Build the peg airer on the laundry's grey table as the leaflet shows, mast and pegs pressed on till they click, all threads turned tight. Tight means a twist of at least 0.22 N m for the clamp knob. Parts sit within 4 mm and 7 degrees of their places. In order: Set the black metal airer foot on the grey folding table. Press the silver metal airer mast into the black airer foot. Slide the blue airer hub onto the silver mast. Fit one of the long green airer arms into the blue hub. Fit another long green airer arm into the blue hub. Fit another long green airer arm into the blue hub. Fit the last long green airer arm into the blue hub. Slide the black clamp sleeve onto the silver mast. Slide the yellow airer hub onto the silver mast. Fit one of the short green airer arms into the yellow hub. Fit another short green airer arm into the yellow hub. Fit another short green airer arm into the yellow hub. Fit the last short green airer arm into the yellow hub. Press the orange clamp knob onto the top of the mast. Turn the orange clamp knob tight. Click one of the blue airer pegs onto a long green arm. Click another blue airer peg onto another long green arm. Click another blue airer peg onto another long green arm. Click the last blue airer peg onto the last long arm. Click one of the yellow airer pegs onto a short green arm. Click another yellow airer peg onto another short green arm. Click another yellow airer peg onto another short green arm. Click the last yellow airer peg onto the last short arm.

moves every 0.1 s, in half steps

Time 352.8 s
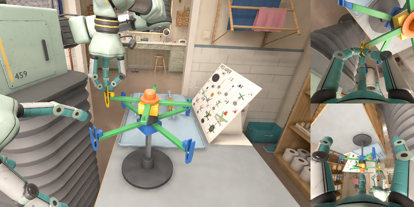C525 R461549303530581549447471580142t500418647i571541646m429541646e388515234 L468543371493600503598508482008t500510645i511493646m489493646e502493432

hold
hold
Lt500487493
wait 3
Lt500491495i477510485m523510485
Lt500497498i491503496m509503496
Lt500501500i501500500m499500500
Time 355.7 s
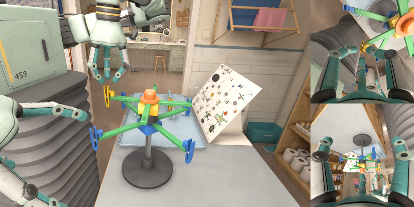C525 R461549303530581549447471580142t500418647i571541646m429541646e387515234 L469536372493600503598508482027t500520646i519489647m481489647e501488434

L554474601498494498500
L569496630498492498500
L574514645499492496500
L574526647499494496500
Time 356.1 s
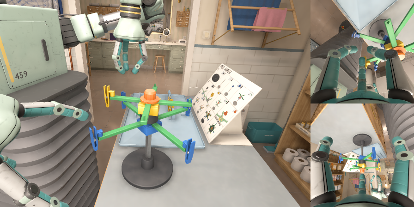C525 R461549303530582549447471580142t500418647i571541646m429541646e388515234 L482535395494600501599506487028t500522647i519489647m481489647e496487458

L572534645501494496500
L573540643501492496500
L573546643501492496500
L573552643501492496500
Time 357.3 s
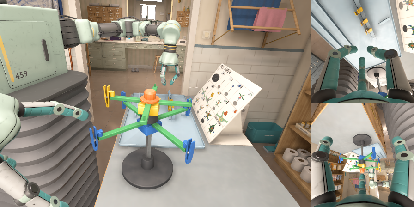C525 R461549303530582549447471580142t500418647i571541646m429541646e387515234 L520569465498600500600501499028t500522647i519489647m481489647e464508506

L542608583
L529598556501496496500
L517578529
L506550511
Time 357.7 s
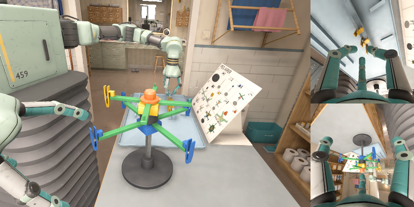C525 R461549303530582549447471580142t500418647i571541646m429541646e387515234 L525586474499600500600501501028t500522647i519489647m481489647e464514507

L502524502
hold
hold
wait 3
L497496495
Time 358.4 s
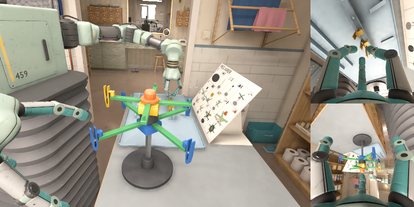C525 R461549303530582549447471580142t500418647i571541646m429541646e387515234 L526588474500600500600500501028t500522647i519489647m481489647e464515507

hold
hold
L498496498
hold
hold
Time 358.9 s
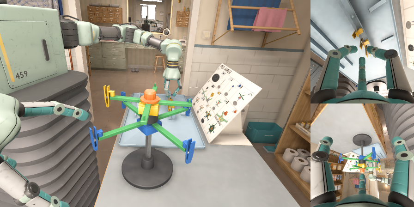C525 R461549303530582549447471580142t500418647i571541646m429541646e387515234 L525588474500600500600500501028t500522647i519489647m481489647e464515506

hold
L498508500
L500518500
L500530500
L500534500
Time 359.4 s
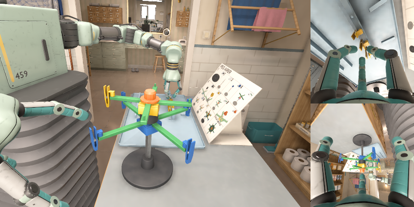C525 R461549303530582549447471580142t500418647i571541646m429541646e387515234 L526591474500600500600500501028t500522647i519489647m481489647e465516506

L498532500
L496526499500498500500
L496514499
hold
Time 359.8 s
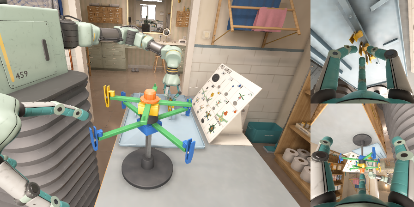C525 R461549303530582549447471580142t500418647i571541646m429541646e387515234 L526596474500600500600500502028t500522647i519489647m481489647e466518505

hold
L498498500t500495500i496502500m503502500
Lt500494500i496503500m504503500
Li496503500m504503500
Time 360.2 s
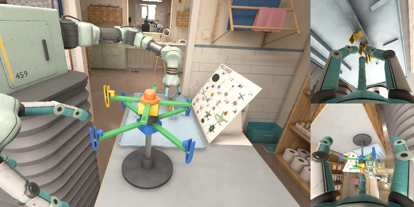C525 R461549303530582549447471580142t500418647i571541646m429541646e387515234 L526596473500600500600500502021t500517647i516491647m484490647e466518505

Lt500494500i495503500m504503500
Lt500494500i495503500m505503500
Lt500494500i495503500
Lt500494500i495503500m505503500
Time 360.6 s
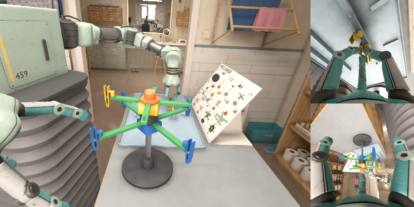C525 R461549303530582549447471580142t500418647i571541646m429541646e387515234 L526596473500600500600500502012t500512647i513493647m487493647e466518505

Lt500496498i495502498m504502498
Lt500492495i489506493m511506494
Lt500487492i484509489m516509489
Lt500487492i483510489m517509489
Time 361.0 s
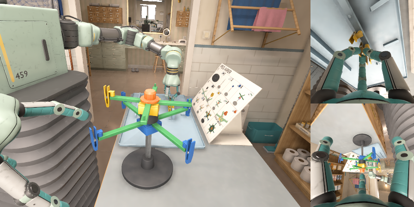C525 R461549303530582549447471580142t500418647i571541646m429541646e387515234 L526596474500600500600500502008t500511646i511494646m488494646e466518505

Lt500488493i484509490
hold
hold
L498474500
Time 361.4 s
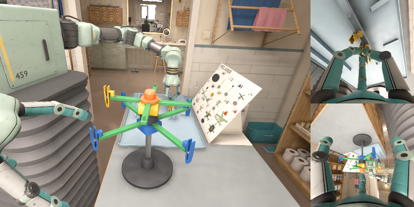C525 R461549303530582549447471580142t500418647i571541646m429541646e387515234 L526596474500600500600500502008t500510646i511494646m489494646e466518505

L498444500e497476504
L497402495
L496372489500498500500
L493354472500492500500
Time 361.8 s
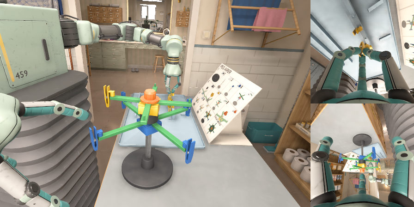C525 R461549303530582549447471580142t500418647i571541646m429541646e387514234 L526580473500600500600500503008t500510646i511494646m489494646e464513507

L489348456500486500500
L484350430500480502500
L481358411500476502500
L478370395500470502500
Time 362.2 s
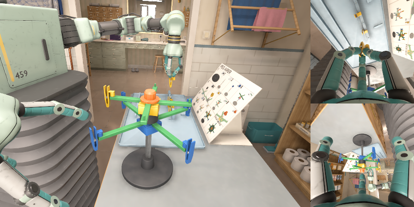C525 R461549303530582549447471580142t500418647i571541646m429541646e387515234 L523554460500600499599500515008t500510646i511494646m489494646e467505504

L476382384500466502500e551442450
L471394373498462502500
L470404367498462502500
L467414360498460502500
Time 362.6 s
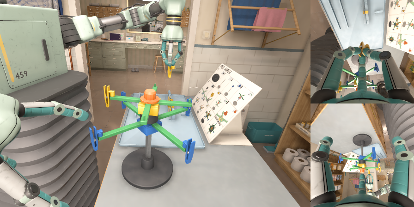C525 R461549303530582549447471580142t500418647i571541646m429541646e387515234 L519536438500600499593500537008t500510646i511494646m489494646e475495495

L468422356498458502500
L467430350498456502500
L468438348498454502500
L466446346498454502500t500489494i483508489
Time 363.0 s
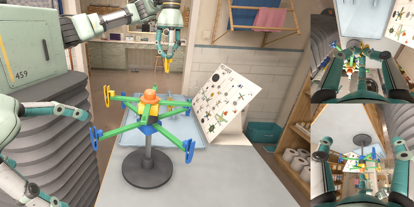C525 R461549303530582549447471580142t500418647i571541646m429541646e387515234 L514526415500600498582501557008t500510646i511494646m489494646e487488478

L466454344498454502500
L464462344498454502500
L465468342498452502500
L465476342498452502500
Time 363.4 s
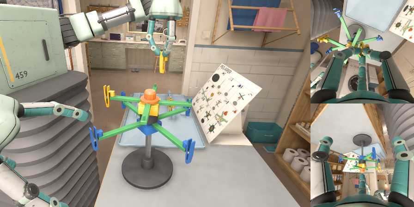C525 R461549303530582549447471580142t500418647i571541646m429541646e387515234 L507518384500600497560502580008t500510646i511494646m489494646e496483455

L465484340498452500500
L465496340496452499500
L465508342496452499500
L466526346496452499500
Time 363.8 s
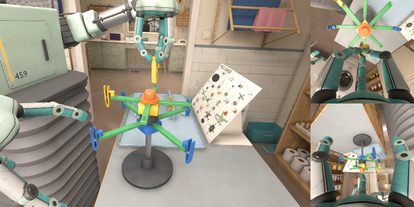C525 R461549303530582549447471580142t500418647i571541646m429541646e387515234 L502518359500600497538503592008t500510646i511494646m489494646e499482427

L468544354498456502500
L473566377498462500500e495562379
L479580409498472500500
L487576447496482499500
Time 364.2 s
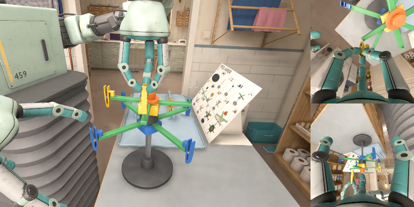C525 R461549303530581549447471580142t500418647i571541646m429541646e388515234 L497530335501600497514503599008t500510646i511494646m489494646e498491405

L492560478
L496536497
hold
L498502502
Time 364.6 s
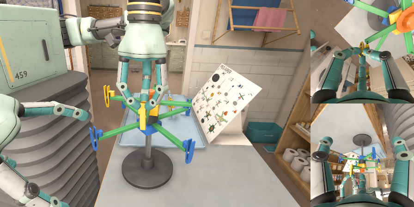C525 R461549303530582549447471580142t500418647i571541646m429541646e388515234 L496536333501600495511505599008t500510646i511494646m489494646e499498403

hold
hold
hold
hold
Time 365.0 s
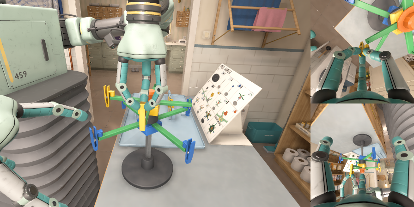C525 R461549303530581549447471580142t500418647i571541646m429541646e388515234 L496536332501600495512505599008t500510646i511494646m489494646e499498403

L499498508
L498498510
hold
hold
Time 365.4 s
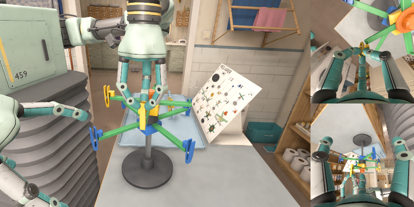C525 R461549303530582549447471580142t500418647i571541646m429541646e388515234 L496536333501600495512505599008t500510646i511494646m489494646e499498404

hold
L497504506
L499510506502498500500
L499514506
L499512506
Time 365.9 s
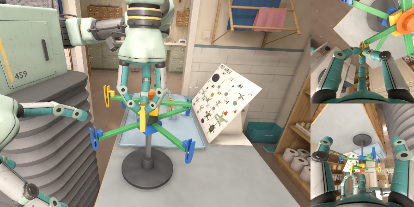C525 R461549303530582549447471580142t500418647i571541646m429541646e388515234 L496538334501600496511504599008t500510646i511494646m489494646e499499404

L497512504
L497510504
L497508504
hold
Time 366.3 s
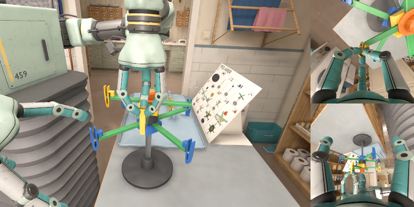C525 R461549303530581549447471580142t500418647i571541646m429541646e388515234 L496540334501600496511504599008t500510646i511494646m489494646e500501404

hold
hold
L499506504496500499500t500488493i480509487m519510487
L499512506494500499500t500483490i475513482m525513482
L499518508490500500500i474513481m526514481
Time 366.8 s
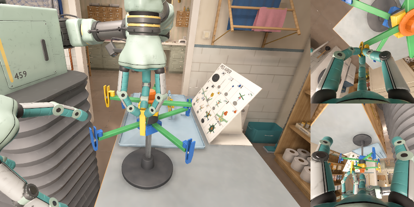C525 R461549303530581549447471580142t500418647i571541646m429541646e388515234 L496541334501600495511505599008t500510645i511493646m489493646e500502405

L499520508490500500500
L499516508490500500500i474514481m526514481
L499514508490500500500
L499510508492500501500t500485492m526515480
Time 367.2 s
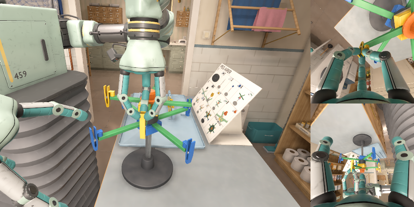C525 R461549303530581549447471580142t500418647i571541646m429541646e388515234 L496543334501599488511511599007t500508644i511493646m489493646e501507408

L499506506496500501500
L500498502508500501500
L498490498518500499500
L498488498516500499500
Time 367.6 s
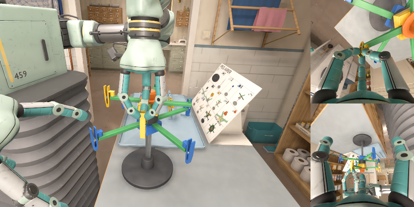C525 R461549303530582549447471580142t500418647i571541646m429541646e388515234 L496543334501600491511509599007t500508645i511493646m489493646e501505407

hold
hold
hold
L487498504500510500500m527513480
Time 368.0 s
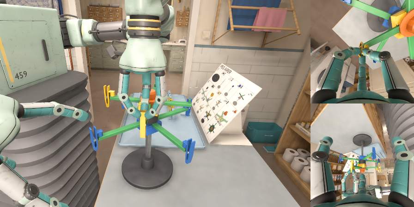C525 R461549303530582549447471580142t500418647i571541646m429541646e388515234 L496542334501600495511505599007t500509646i511494646m489494646e500503405

L481502503500518500500
L481502503500518500500
hold
hold
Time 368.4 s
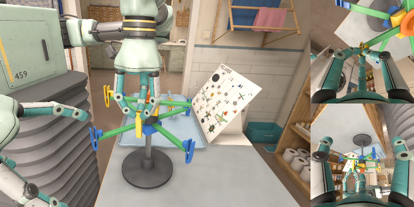C525 R461549303530581549447471580142t500418647i571541646m429541646e388515234 L494543334501600495519505598007t500509646i511494646m489494646e500503405

L497500504500500500500
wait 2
L502498502500496500500
L504498503500494500500i473513480
hold
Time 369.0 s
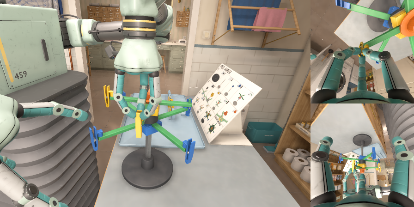C525 R461549303530581549447471580142t500418647i571541646m429541646e388515234 L494543334501600495518504598007t500509646i511494646m489493646e500502405

hold
hold
hold
L500500502t500488493i479510486m521510486
Lt500496498i492504496m508504496
